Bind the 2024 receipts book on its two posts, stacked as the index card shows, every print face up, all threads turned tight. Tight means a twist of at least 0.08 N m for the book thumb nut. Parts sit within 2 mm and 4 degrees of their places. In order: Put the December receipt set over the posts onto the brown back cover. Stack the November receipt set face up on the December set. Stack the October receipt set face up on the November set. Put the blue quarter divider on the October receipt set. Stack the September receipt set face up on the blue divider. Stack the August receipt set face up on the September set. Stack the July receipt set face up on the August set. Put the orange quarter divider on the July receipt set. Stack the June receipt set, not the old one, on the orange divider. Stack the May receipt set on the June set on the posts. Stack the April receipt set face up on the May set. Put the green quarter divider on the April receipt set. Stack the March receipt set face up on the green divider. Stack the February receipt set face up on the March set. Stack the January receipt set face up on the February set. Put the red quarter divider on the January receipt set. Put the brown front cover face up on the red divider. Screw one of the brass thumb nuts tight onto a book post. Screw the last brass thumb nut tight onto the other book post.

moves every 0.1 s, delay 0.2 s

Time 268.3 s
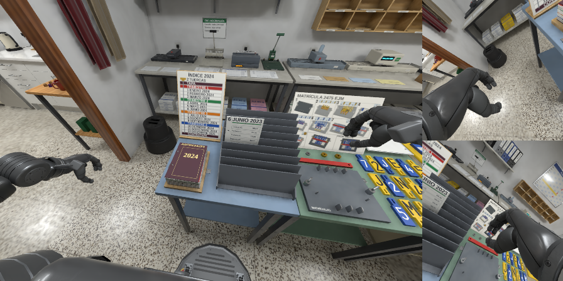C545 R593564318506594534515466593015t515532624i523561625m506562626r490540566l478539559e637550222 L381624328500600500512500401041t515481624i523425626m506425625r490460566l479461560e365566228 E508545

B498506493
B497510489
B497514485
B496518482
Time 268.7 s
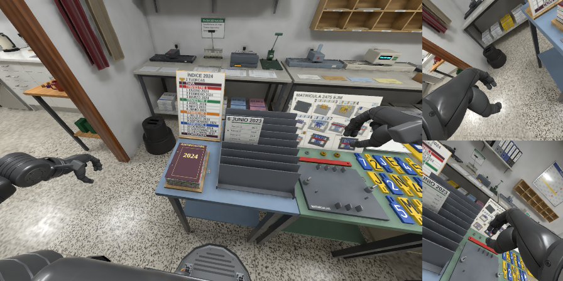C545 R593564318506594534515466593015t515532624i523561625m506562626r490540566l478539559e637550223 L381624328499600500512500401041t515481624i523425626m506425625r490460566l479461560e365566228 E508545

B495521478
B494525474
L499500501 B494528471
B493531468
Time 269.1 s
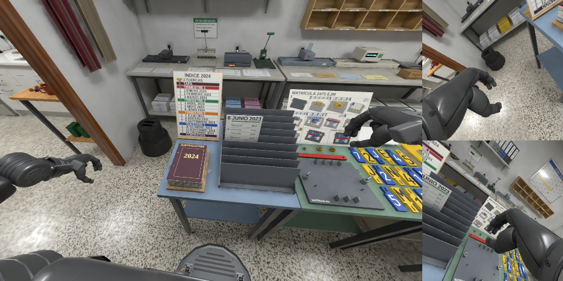C545 R593564318506594534515466593015t515532624i523561625m506562626r490540566l478539559e638550224 L381624328500600500512500401041t515481624i523425626m506425625r490460566l479461560e366566227 E508545

B492534464
B492538460
B491540458
B491543455
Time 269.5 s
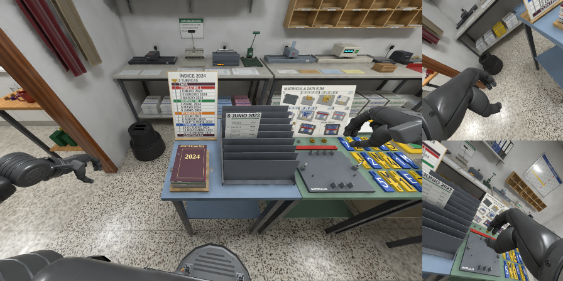C545 R593564318506594534515466593015t515532624i523561625m506562626r490540566l478539559e639550225 L381624328499600500512500401041t515481624i523425626m506425625r490460566l479461560e367565227 E508545

B490546452
B490549449
R499500502 B489552446
B489555443
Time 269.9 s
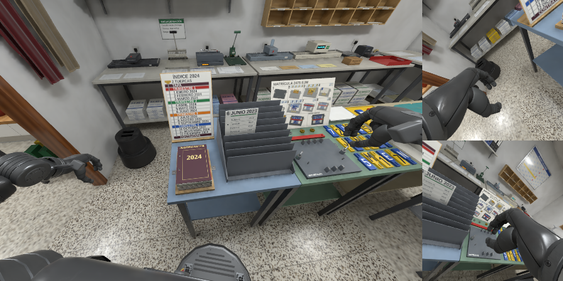C545 R593564318506594534515466593015t515532624i523561625m506562626r490540566l478539559e639550226 L381624328499600500512500401041t515481624i523425626m506425625r490460566l479461560e368565226 E508545

B488556441
B488558440
B488560438
B488562435
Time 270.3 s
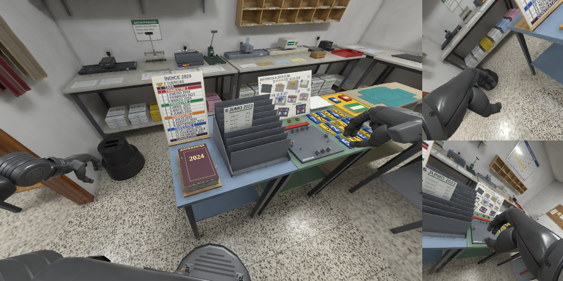C545 R593564318506594534515466593015t515532624i523561625m506562626r490540566l478539559e640550226 L382624328500600500512500401041t515481624i523425626m506425625r490460566l479461560e369565226 E508545

B488564433
B488566432
B487566431
B487567430
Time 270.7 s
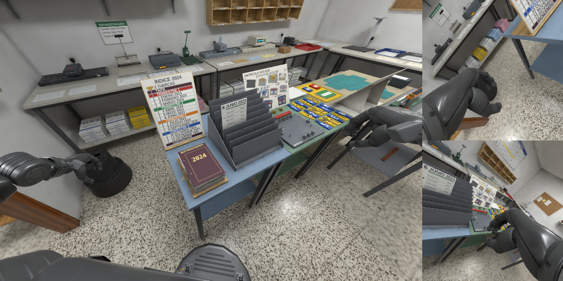C544 R593564319506594534515466593015t515532624i523561625m506562626r490540566l478539559e636550223 L381624328499600500512500401041t515481624i523425626m506425625r490460566l479461560e365565229 E508545

B487568429
B487570428
B487570427
B487571426
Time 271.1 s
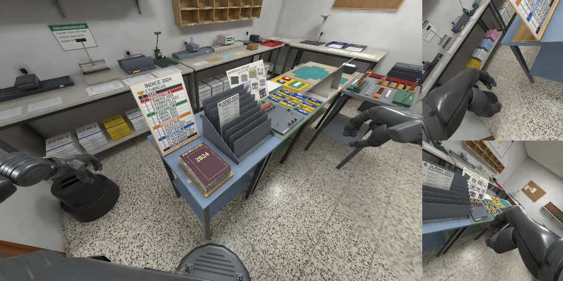C544 R593564319506594534515466593015t515532624i523561625m506562626r490540566l478539559e641550227 L382624328500600500512500401041t515481624i523425626m506425625r490460566l479461560e369565226 E508545

B487570427
B486571426
B487570427
B487570427
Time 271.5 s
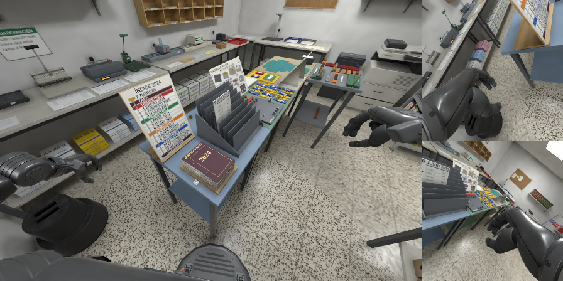C544 R593564319506594534515466593015t515532624i523561625m506562626r490540566l478539559e641550227 L382624328500600500512500401041t515481624i523425626m506425625r490460566l479461560e369565226 E508545

B487569428
B487568430
B487567430
B487567430
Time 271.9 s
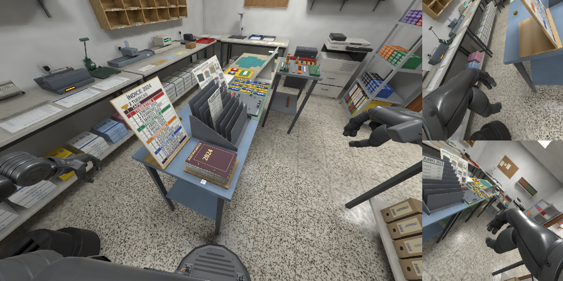C544 R593564319506594534515466593015t515532624i523561625m506562626r490540566l478539559e641550227 L382624328500600500512500401041t515481624i523425626m506425625r490460566l479461560e369565226 E508545

B487565432
B488563435
B488562436
B488560438
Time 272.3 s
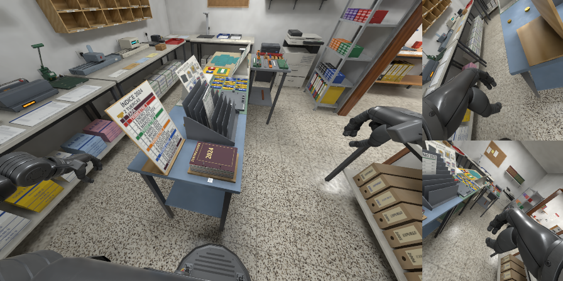C544 R593564319506594534515466593015t515532624i523561625m506562626r490540566l478539559e641550227 L382624328500600500512500401041t515481624i523425626m506425625r490460566l479461560e369565226 E508545

B488557440
B489555442
B489553445
B490551447
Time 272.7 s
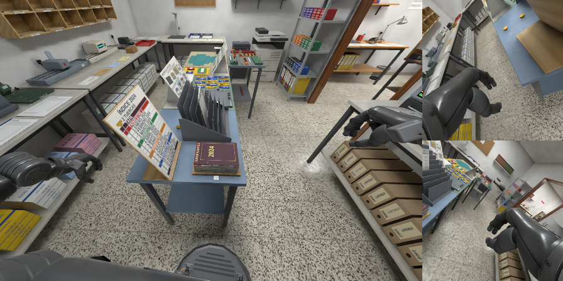C544 R593564319506594534515466593015t515532624i523561625m506562626r490540566l478539559e641550226 L382624328500600500512500401041t515481624i523425626m506425625r490460566l479461560e369565227 E508545

B490549449
B490546452
B491543455
B491540458
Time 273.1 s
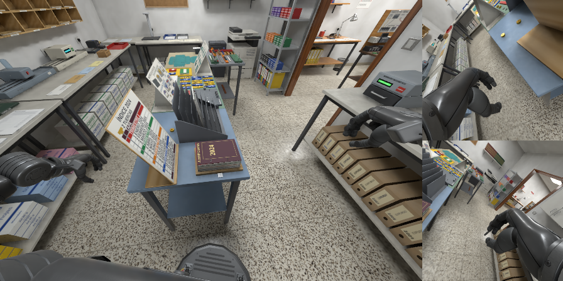C545 R593564318506594534515466593015t515532624i523561625m506562626r490540566l478539559e640550226 L382624328500600500512500401041t515481624i523425626m506425625r490460566l479461560e368565227 E508545

B492537462
B492534464
B493531467
B494527471
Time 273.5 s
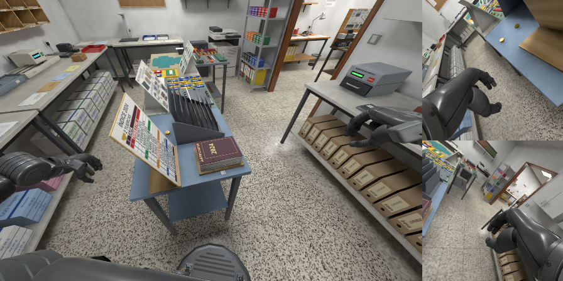C545 R593564318506594534515466593015t515532624i523561625m506562626r490540566l478539559e637550223 L382624328500600500512500401041t515481624i523425626m506425625r490460566l479461560e366565229 E508545

B495524475
B495520479
B496517483
B497513486
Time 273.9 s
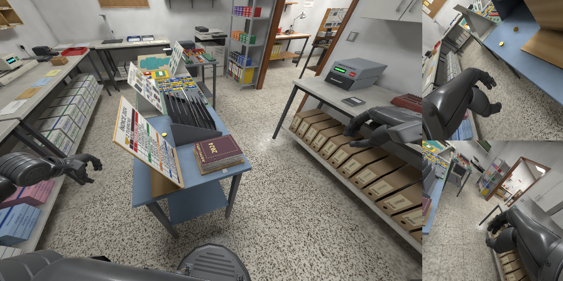C545 R593564318506594534515466593015t515532624i523561625m506562626r490540566l478539559e639550224 L382624328500600500512500401041t515481624i523425626m506425625r490460566l479461560e367565228 E508545

B497510489
B498506493
hold
hold
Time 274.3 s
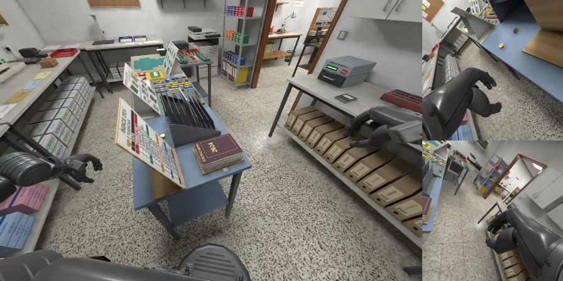C545 R593564318506594534515466593015t515532624i523561625m506562626r490540566l478539559e638550222 L382624328500600500512500401041t515481624i523425626m506425625r490460566l479461560e366565228 E508545

hold
B499502497
B496510488
B492523474
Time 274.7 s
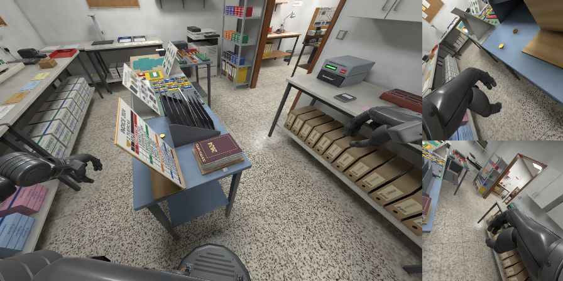C545 R593564318506594534515466593015t515532624i523561625m506562626r490540566l478539559e637550222 L382624328500600500512500401041t515481624i523425626m506425625r490460566l479461560e365565228 E508545

B488535460
B485545449
B484552441
B483557435
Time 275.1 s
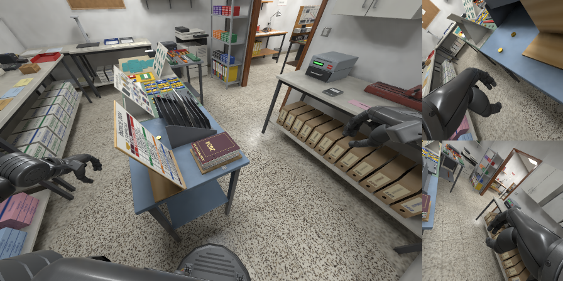C545 R592564318505594534515466593015t515532624i523561625m506562626r490540566l478539559e637550226 L380624328499600500512500401041t515481624i523425626m506425625r490460566l479461560e366565226 E508545

B482557434
B482555436
B485550443
B487543451
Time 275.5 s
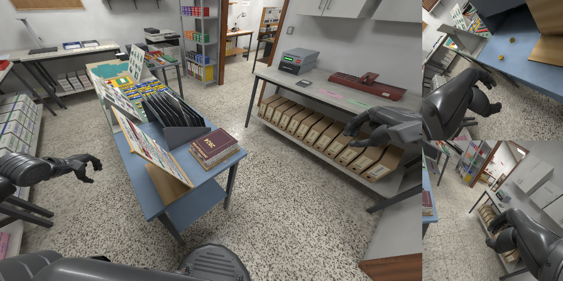C544 R593564318506594534515466593015t515532624i523561625m506562626r490540566l478539559e641550227 L382624328500600500512500401041t515481624i523425626m506425625r490460566l479461560e369565227 E508545

B489532463
B493519477
B497508491
hold
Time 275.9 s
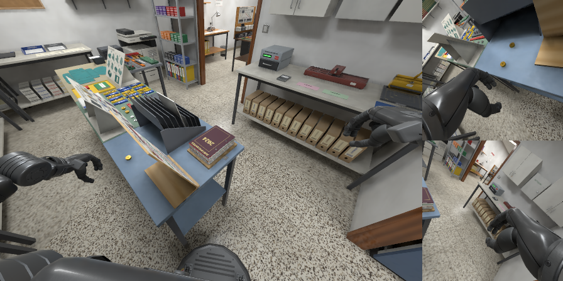C545 R594564319506594534515466593015t515532624i523561625m506562626r490540566l478539559e640550224 L383625328500600500512500401041t515481624i523425626m506425625r490460566l479461560e369565228 E508545

hold
hold
hold
hold
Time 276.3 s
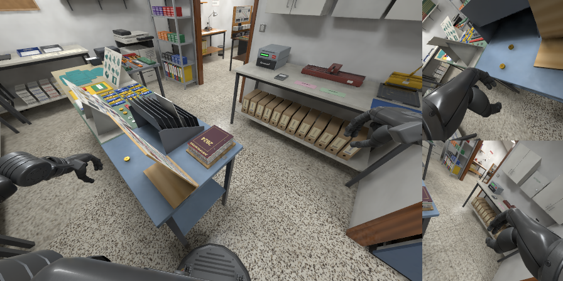C545 R593565318505594534515466593015t515532624i523561625m506562626r490540566l478539559e636551222 L382624328499600500512500401041t515481624i523425626m506425625r490460566l479461560e364565229 E508545

hold
hold
hold
L504504515
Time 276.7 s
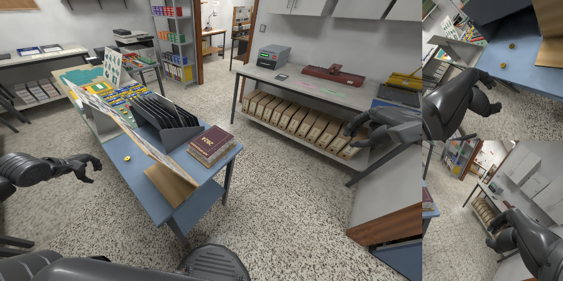C545 R593564318506594534515466593015t515532624i523561625m506562626r490540566l478539559e637550223 L382624328500600500512500401041t515481624i523425626m506425625r490460566l479461560e366565228 E508545

L505509529
L506513541
L507514546e495477555
L508514546500501500500e500478557
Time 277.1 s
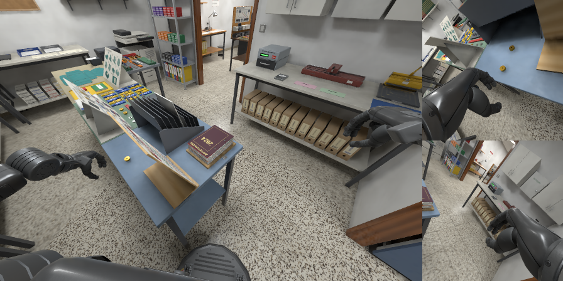C544 R593564318506594534515466593015t515532624i523561625m506562626r490540566l478539559e637550223 L383626335500600500512500401041t515481624i523425626m506425625r490460566l479461560e364564235 E508545

L509514544
L508512541
L507512538
L506510534
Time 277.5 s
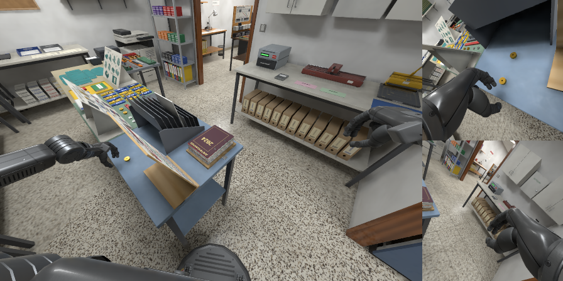C545 R593564318506594534515466593015t515532624i523561625m506562626r490540566l478539559e637550222 L385632351500600499511499401041t515481624i523425626m506425625r490460566l479461560e364556257 E508545

L505508528
L503504517
L501501506
hold
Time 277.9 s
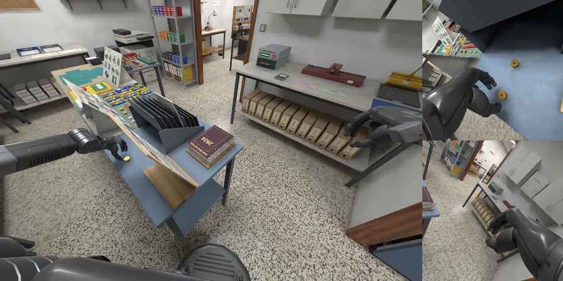C545 R593564318506594534515466593015t515532624i523561625m506562626r490540566l478539559e637550222 L388637365500600499511499401041t515481624i523425626m506425625r490460566l479461560e368553273 E508545

hold
hold
L501510500
L501519499500501500500
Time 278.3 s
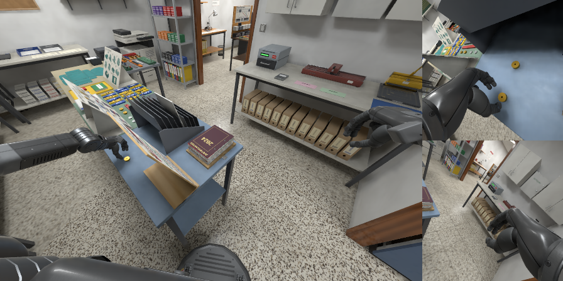C545 R593564318506594534515466593015t515532624i523561625m506562626r490540566l478539559e637550222 L388637366500600500511500401041t515481624i523425626m506425625r490460566l479461560e369553275 E508545

L500522499
L500518500
L501516500
L500514500
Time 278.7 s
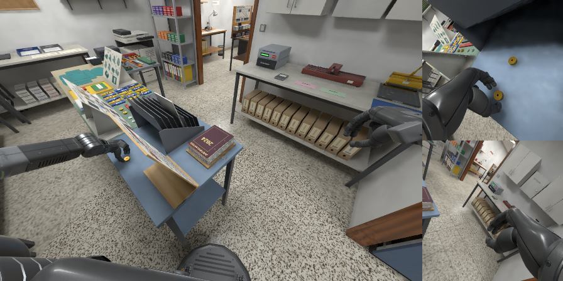C545 R593564318506594534515466593015t515532624i523561625m506562626r490540566l478539559e637550222 L388644366500600500510500401041t515481624i523425626m506425625r490460566l479461560e370555277 E508545

L501508500
L500503500
hold
L500501500500500500500
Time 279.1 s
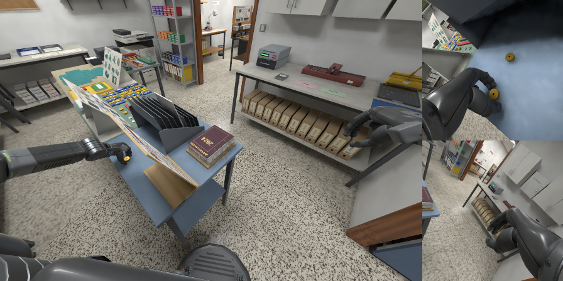C545 R593564318506594534515466593015t515532624i523561625m506562626r490540566l478539559e637550222 L388649366500600500511500401041t515481624i523426626m506425625r490460566l479461560e371556280 E508545

hold
Li501499499
Lt500495500i501506500m500506500
Lt500489500i500511500m500511500
Lt500488500m500511500
Lt501495499i499502499m500502499
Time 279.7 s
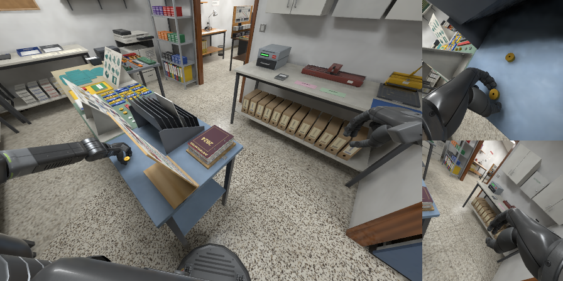C545 R593564318506594534515466593015t515532624i523561625m506562626r490540566l478539559e637550222 L388649366500600500511500401037t515480624i524429625m506428625r490460566l479461560e371556280 E508545

L500501499t501490497i499505498m500504498r500500498l500499498
Lt502485496i499507498m500507497r500500497l500500497
L500494500t501485497
L500484500r500500497l501500497
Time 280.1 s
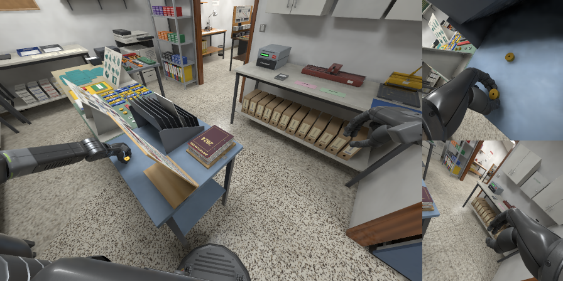C545 R593564318506594534515466593015t515532624i523561625m506562626r490540566l478539559e637550222 L388649366500600500511500401023t515473624i523435625m506434625r490460565l479461559e371556280 E508545

L500473499t501489497i500505498m499506498r500500497
L500468496t500492498i500504499m499505499l501499498
L498469485r499500497l500500498
L495474468m500505498l500500498
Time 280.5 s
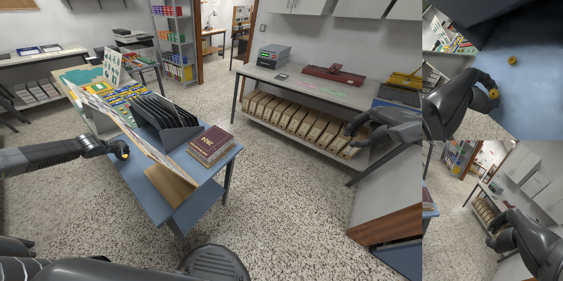C545 R593564318506594534515466593015t515532624i523561625m506562626r490540566l478539559e637550222 L388644365500600500511500401020t515471624i523436625m506435625r491460561l479461555e370555277 E508545

L491478454500499500500r500499497l500500498
L490481449t501490498i499505499m500506498r500499498l500499498
L491482449t501488497m500506498
L492483450t501487496i499506498m500507497r500499499l500499499
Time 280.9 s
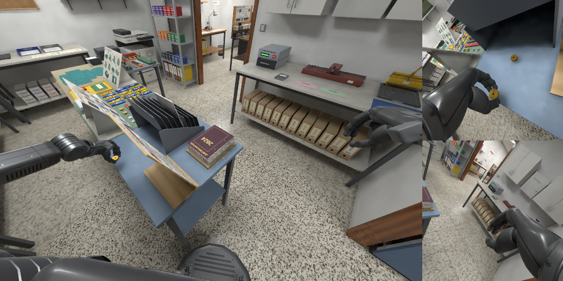C545 R593564318506594534515466593015t515532624i523561625m506562626r490540566l478539559e637550222 L385632352500600501512501401020t515471624i524437625m506435625r490459558l479460553e364555261 E508545

L493485457l500499499e502509447
L494489466t501485496i499508498m500509497r500499499
L497493479r499499499
L499497490499499500500t501487497i499506499m500507498r499499499
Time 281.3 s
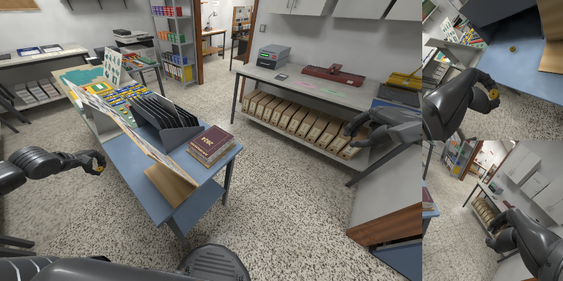C545 R593564318506594534515466593015t515532624i523561625m506562626r490540566l478539559e637550223 L382625333500600501512501401019t515471624i524437625m506436625r490458557l478459551e363558238 E508545

Lt501490497i499505499m500506498
Li499504499r500499500
Lt500491498
Lm500505498
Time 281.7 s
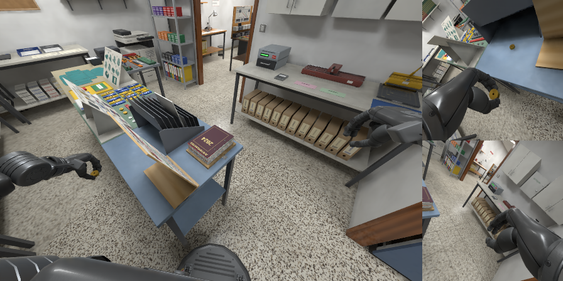C545 R593564318506594534515466593015t515532624i523561625m506562626r490540566l478539559e637550223 L381624329500600500512500401019t515471624i524437625m507436625r490458556l478459551e364559231 E508545

hold
hold
L501499502t501491498
hold
Li499503499
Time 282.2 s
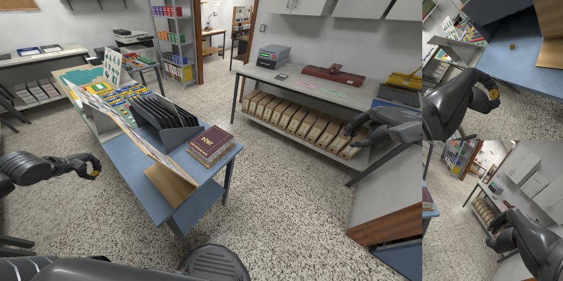C545 R593564318506594534515466593015t515532624i523561625m506562626r490540566l478539559e637550223 L381624329500600500512500401020t515472624i524437625m507436625r490457556l478459551e364559231 E508545

Lt501492498
hold
hold
Lt500491498i500504499 B500497503
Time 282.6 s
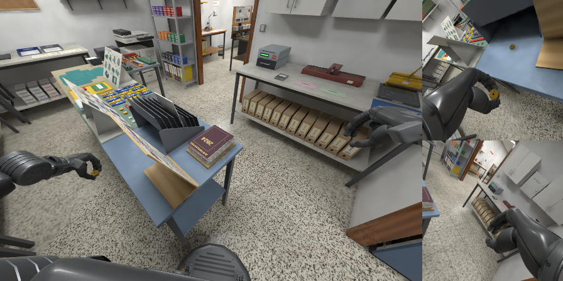C545 R593564318506594534515466593015t515532624i523561625m506562626r490540566l478539559e637550222 L381624329500600500512500401020t515472624i523437625m507436625r490457556l478459551e364559231 E508545

B501490509
B501483517
B502476523
Lt501491498 B502469529
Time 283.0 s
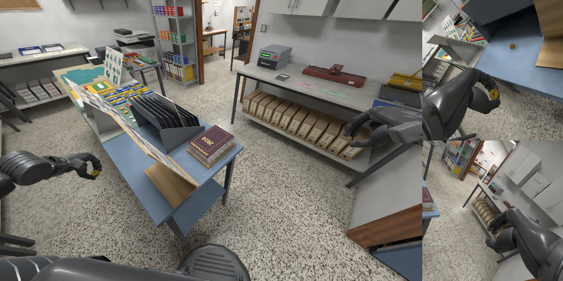C545 R593564318506594534515466593015t515532624i523561625m506562626r490540566l478539559e638550222 L382625329500600500512500401020t515472624i524437625m507436625r490457556l478459551e366559231 E508545

B503463535
B504457542
B505452546
B505448550
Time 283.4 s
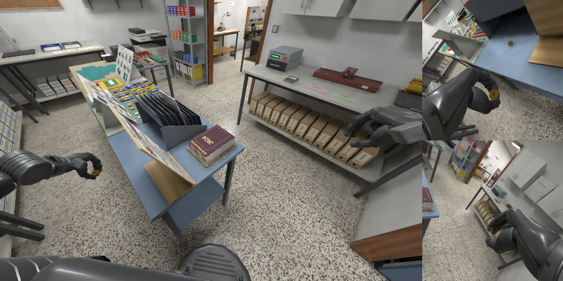C545 R593564318506594534515466593015t515532624i523561625m506562626r490540566l478539559e638551222 L382624329500600500512500401020t515472624i524437625m507436625r490457556l478459551e365559231 E508545

B505444555
B506440559
B507436562
B508434563
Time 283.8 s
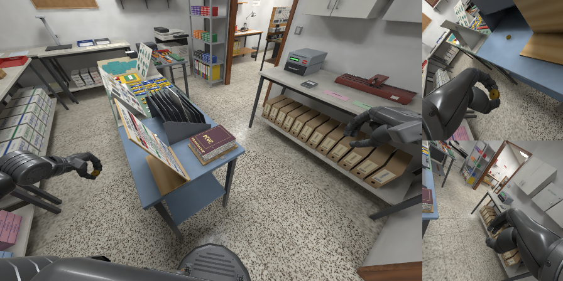C545 R593564318506594534515466593015t515532624i523561625m506562626r490540566l478539559e637550223 L382624329500600500512500401020t515472624i524437625m507436625r490457556l478459551e364559231 E508545

B508432565
B508431566
B507432566
B507433565
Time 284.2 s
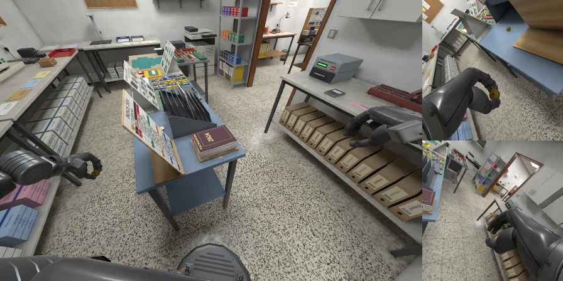C544 R593564319506594534515466593015t515532624i523561625m506562626r490540566l478539559e637550223 L382624330500600500512500401020t515472624i524437625m507436625r490457556l478459551e364559232 E508545

B507434564
B507437561
B507440559
B506443555
